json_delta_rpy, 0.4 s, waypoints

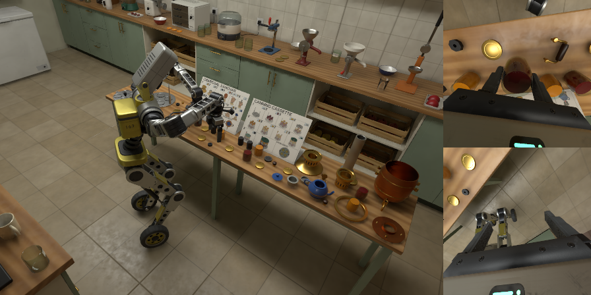R 335 -323 299, 0 0 -100, 0 -100 0, 110. L 390 106 108, 0 0 -100, -17 99 0, 57. Base. Camera -154 -1444 1195, 33 70 -63, 92 -40 5

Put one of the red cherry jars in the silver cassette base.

{"right": {"position": {"x": -0.2, "y": 0.1, "z": 0.1}}, "left": {"position": {"x": 16.5, "y": 50.7, "z": 79.7}, "rotation": {"roll": 0.2, "pitch": 0.4, "yaw": 6.6}, "grip": 0.43}}
